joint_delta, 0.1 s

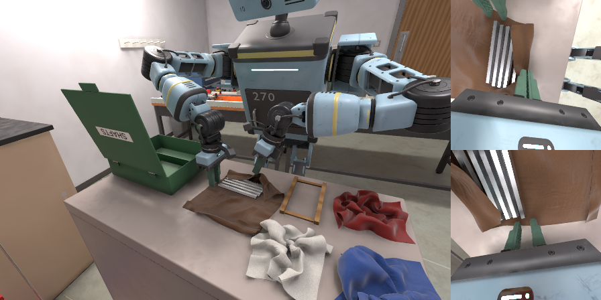R joints 125 22 -124 105 92 -58 -7, 456 -102 17, 0 0 -100, 100 -7 0, 20. L joints 105 31 -99 122 71 -62 -1, 377 21 49, 4 -35 -94, -99 8 -7, 2. Torso joints 417. Base. Camera 946 226 420, -78 -44 -44, -47 88 -5

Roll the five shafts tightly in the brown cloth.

R498499499499498501500500 L501504501502503499498498 B500500500
